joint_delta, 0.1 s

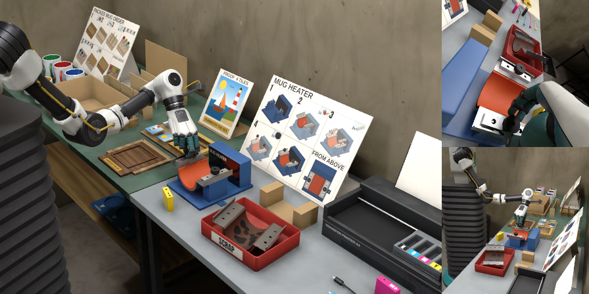R joints 28 7 69 -29 -113 108, 451 -388 108, 0 0 -100, -51 -86 0, 23, tips 14 28 124, 24 66 125, 6 65 124, -10 43 56, -22 42 51. Torso joints 440. Base. Camera -769 -1297 952, 74 48 -48, 54 -84 0

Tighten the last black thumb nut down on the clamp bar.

R502500497500499500499t501502500i500499500m500500500r500499500l500500500 B500500500
